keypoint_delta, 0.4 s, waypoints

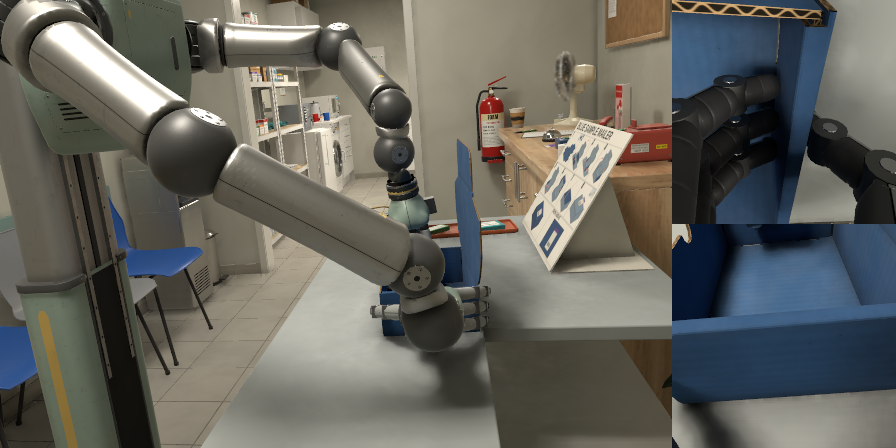R 116 352 866, 12 32 94, 99 0 -12, 126, tips 0 -87 137, 23 90 136, 0 85 139, -23 84 140. L 134 347 1087, 16 98 9, 10 -11 99, 6, tips 0 13 144, 23 -11 144, 0 -10 145, -23 -9 143. Base. Camera 393, -2 22 97, 99 10 0

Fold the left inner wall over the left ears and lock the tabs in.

R499501500501498501501501499t500499498i500502500m500502498r500501498 L501504500497501496498500506t500491497i500500500m500502499r500507498 B500500500
